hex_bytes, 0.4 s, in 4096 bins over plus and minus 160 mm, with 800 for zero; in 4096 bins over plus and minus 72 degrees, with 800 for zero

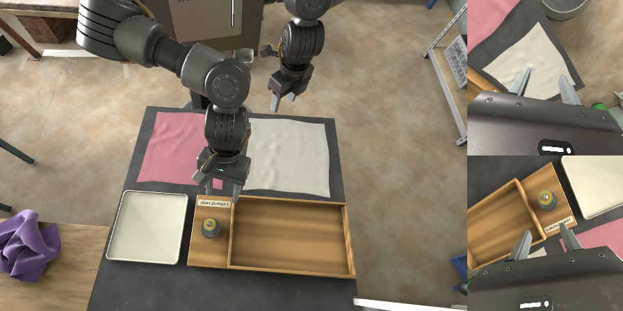R -20 596 199, -5 93 -36, -95 6 30, 56. L 149 572 464, 0 100 0, 79 0 61, 56. Camera 718, 1 89 46, 100 -1 0

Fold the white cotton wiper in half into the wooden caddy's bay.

4197B670E6EA739B617D24C58EB9D37FE7FA5A27D2
